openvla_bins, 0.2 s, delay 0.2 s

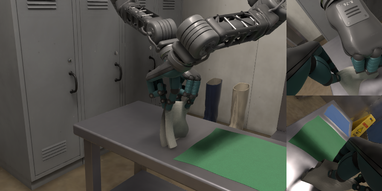R 117 22 833, -13 98 17, 75 21 -63, 3, tips 15 33 125, 16 60 126, 7 44 73, -10 40 65. L 58 25 779, 3 93 36, 75 22 -63, 0, tips 15 -34 125, 17 -48 125, 6 -45 63, -10 -43 56. Camera 831, 2 -95 -30

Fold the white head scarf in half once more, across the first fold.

128 128 128 128 128 128 51 128 128 128 128 128 128 128 128 128 128 128 128 128 128 128 128 128 128 0 128 128 128 128 128 128 128 128 128 128 128 128
